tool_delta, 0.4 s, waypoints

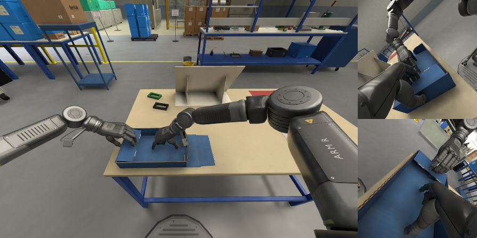R -71 519 328, -1 100 1, -100 -1 -2, 73, tips 15 -14 121, 15 105 124, 6 44 74, -10 40 66, -21 39 59. L -241 471 316, 25 97 1, -97 25 -1, 47, tips 15 -15 124, 21 -78 125, 4 -77 124, -12 -72 122, -28 -75 110. Base. Head 0 39. Camera 531, 0 70 72, 100 0 0

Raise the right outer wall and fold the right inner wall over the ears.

R502496515502501500485t503507502i501486503m500500500r500500500l500499500 L499501501501501500481t501485498i500508499m500504501r500501500l500502500 B500500500
